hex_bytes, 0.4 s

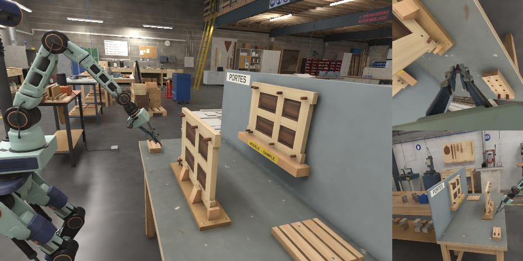R -201 418 1157, 55 81 21, -83 52 18, 12. Base. Camera 564, 1 30 95, 100 -4 0

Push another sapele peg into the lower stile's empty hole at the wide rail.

D0E6CE927C496B4579FFF800800800
